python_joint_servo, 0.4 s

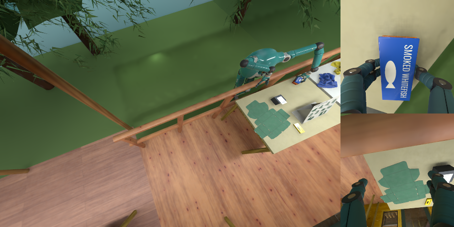R joints 134 84 -92 125 -72 80 148, 415 -200 289, 24 5 -97, -17 99 1, 126, tips 0 -75 146, 12 74 147, -12 74 147. L joints 34 122 -68 104 -59 40 -155, 258 609 35, 1 1 -100, -77 -64 -1, 56, tips 0 38 145, 12 -35 146, -12 -35 146. Torso joints 447. Base. Camera 1219 -1411 1616, -39 -2 -92, 10 99 -7
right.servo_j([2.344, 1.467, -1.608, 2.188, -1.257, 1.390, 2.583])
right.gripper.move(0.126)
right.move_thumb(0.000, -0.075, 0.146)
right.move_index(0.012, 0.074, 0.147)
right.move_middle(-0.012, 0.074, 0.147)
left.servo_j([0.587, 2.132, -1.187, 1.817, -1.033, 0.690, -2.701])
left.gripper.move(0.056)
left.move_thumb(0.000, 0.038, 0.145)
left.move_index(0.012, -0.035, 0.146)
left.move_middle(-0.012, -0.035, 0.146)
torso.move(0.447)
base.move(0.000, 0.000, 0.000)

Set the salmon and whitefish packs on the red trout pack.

left.servo_j([0.585, 2.130, -1.188, 1.817, -1.035, 0.687, -2.699])
left.gripper.move(0.067)
left.move_thumb(0.000, 0.045, 0.145)
left.move_index(0.012, -0.043, 0.147)
left.move_middle(-0.012, -0.043, 0.146)
